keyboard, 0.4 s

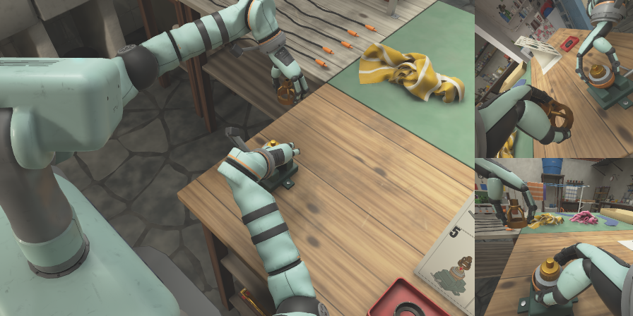R 37 755 624, -14 74 65, 98 0 21, 52, tips 13 7 104, 18 71 105, 4 72 105. L 76 690 749, 0 100 0, -78 0 63, 38, tips 13 -14 105, 17 -66 105, 2 -64 105. Base. Camera 839, -5 78 63, 100 6 0

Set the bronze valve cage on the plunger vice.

R> r1 z5 thumb 0 -12 1 index 0 9 0 middle 0 6 0 L> s1 x15 thumb 1 1 0 index 1 -1 0
